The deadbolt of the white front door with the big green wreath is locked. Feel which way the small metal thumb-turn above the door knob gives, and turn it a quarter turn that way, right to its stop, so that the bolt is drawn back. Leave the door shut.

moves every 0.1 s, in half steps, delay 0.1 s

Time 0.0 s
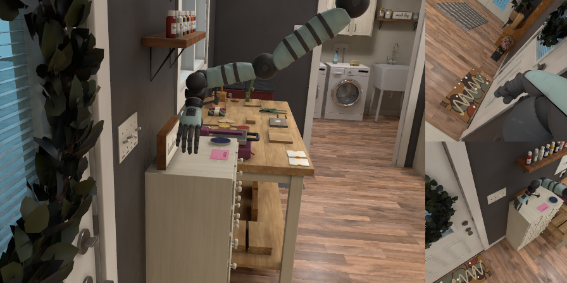C518 R488619595500600500493500400096t515488623i526605624m505606625r484606622l460602603e550551637

hold
R491498489503500503500t500503501i500497501m500496500r500496500l501497501
R477496471505502507500t500507501i499493501m500493500r501493500l501495503
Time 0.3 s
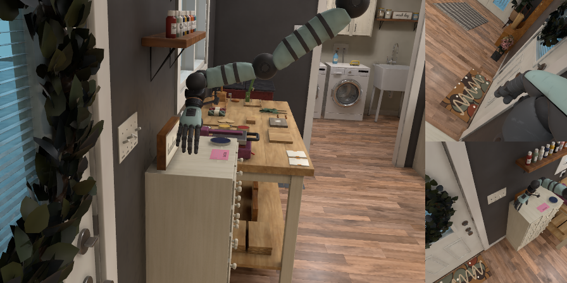C518 R487619595500600500492500400096t515488623i526605624m505606625r484606622l460602603e550551637

R462492447509502511500t500510501i499490501m500490500r501490500l501493503
R451488427515504515500t500511500i499490500m500490500r501490500l501494503
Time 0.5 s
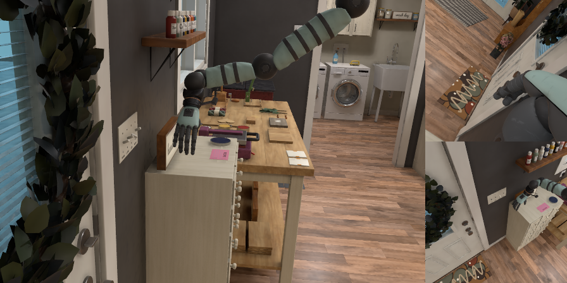C518 R484618591497600503492503400092t515493624i525599626m505601625r484600622l461598605e550551635

R447482414514502518500t500510500i499491500m500489500r501490500l501495502
R452478410515500520500t500510500i499490500m500489500r501490500l501494502
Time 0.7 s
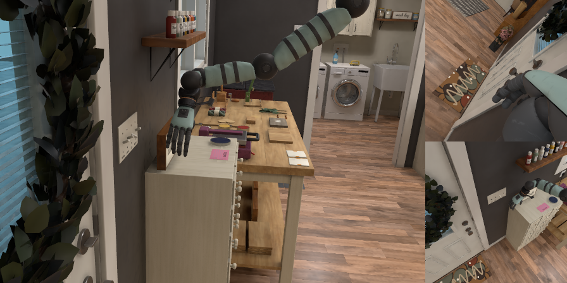C518 R478616582491599509490508401078t515500624i525593626m505594625r485594622l462594607e549550629

R460474406513500520500t500511500i499490500m500489500r501490500l502492502
R469470404513500520500t500511500i499490500m500489500r501489500l502491501
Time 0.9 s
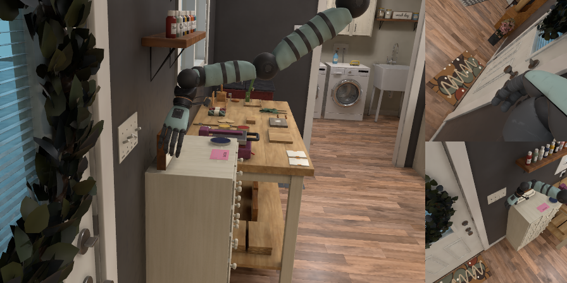C518 R473614572484598514490513401065t515506624i524586626m505587625r486587622l463590608e549549621

R476466404513498520500t500511500i499490500m500489500r501489500l502490501
R486462402511494519500t500505500i500498500m500499500r500495500l502492500
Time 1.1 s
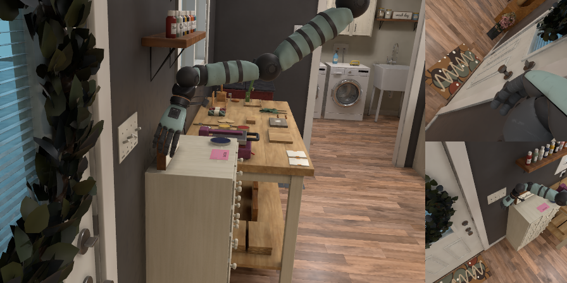C518 R469610562477595519489517402052t515513624i523580626m505580625r486580622l464583609e550549614

R495460402509492520500t501518497i499491498m500496499r500496500l501493500
R504460403511492519500t500499500i500497500m500498500l500499500
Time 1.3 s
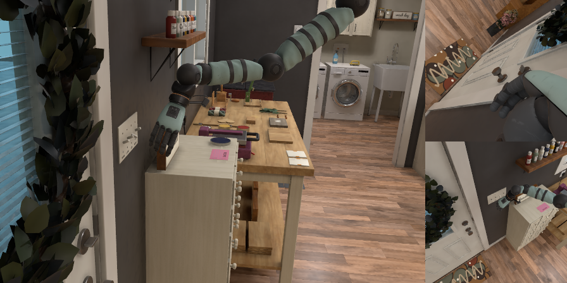C518 R468606551469593522490520403045t515518624i523577626m505578625r487576622l465578609e551548606

R513460405510492518500t500499500i500498500l500498500
R520456406508490518500
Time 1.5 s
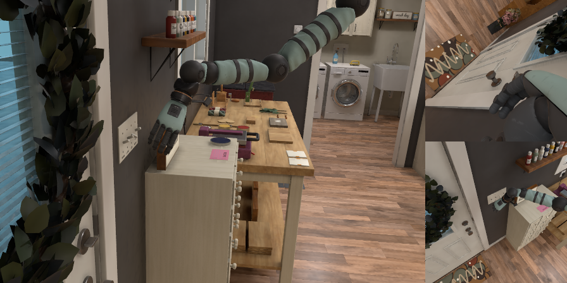C518 R468601540463589525491523403037t516522624i523573625m505575625r487575622l466577609e554548599

R530458409507488517500
R538458412508486514500
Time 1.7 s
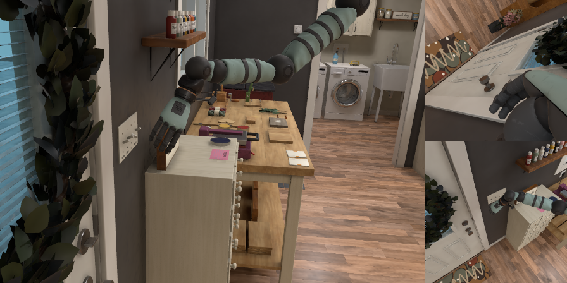C518 R471596530456586525494525403040t515520624i523574625m505575625r487575622l466575609e557548592

R542458416508486514500
R549460418508484514500
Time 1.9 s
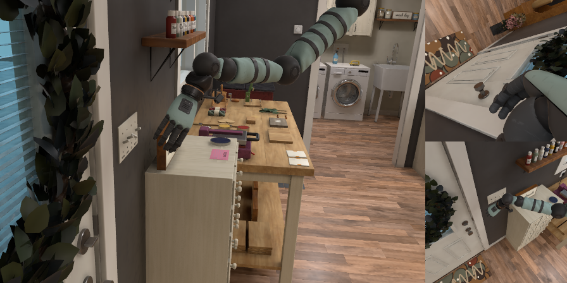C518 R475591520450583525498528404040t515520624i523574625m505575625r487575622l466575609e560547586

R555460422508482514500
R561460424507482512500
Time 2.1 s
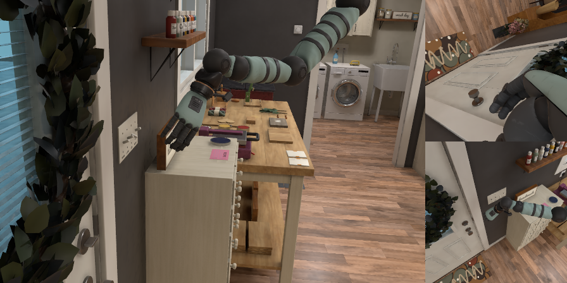C518 R481587511444579524502531405040t515520624i523574625m505575625r487575622l466575609e565547580

R568464429507482512500
R569464433507480512500
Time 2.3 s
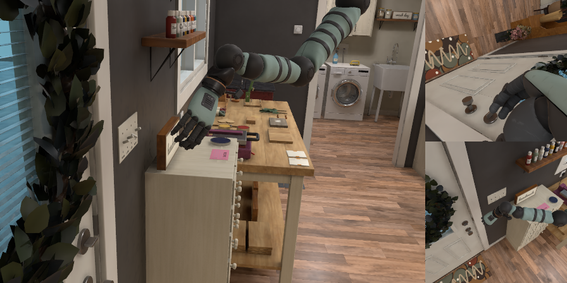C518 R487582503439576522508534406040t515520624i523574625m505575625r487575622l466575609e569546575

R575468437507478510500
R577468441507478510500
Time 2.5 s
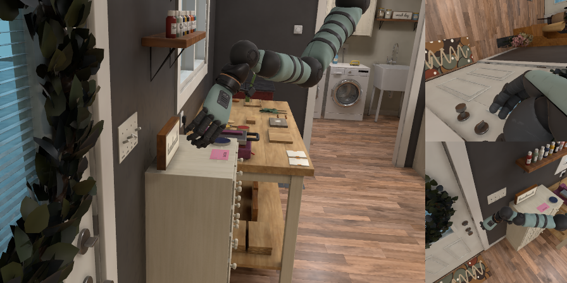C518 R495578495434573519514536408040t515520624i523574625m505575625r487575622l466575609e575546570

R584470446509478511500
R586470447509476511500
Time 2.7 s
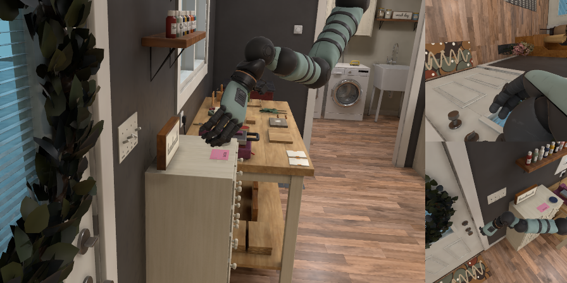C518 R504574489429569515520539410040t515520624i523574625m505575625r487575622l466575609e580546566

R589474453507476510500
R588476457507474510500
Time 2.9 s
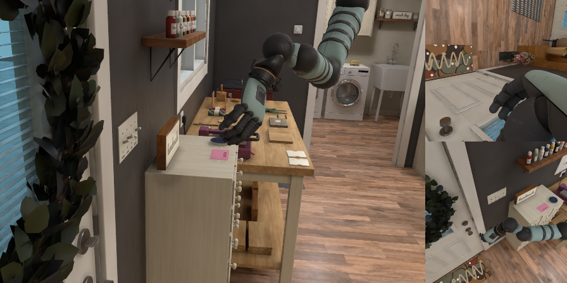C518 R514571483425566510527543414040t515520624i523574625m505575625r487575622l466575609e586545561

R593478462508472509500
R595480463508472509500
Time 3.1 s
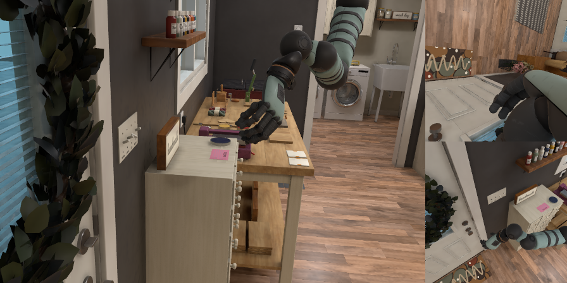C518 R524568478422563503534546418040t515520624i523574625m505575625r487575622l466575609e592545559

R583484471508476508500
R562488482505482507500
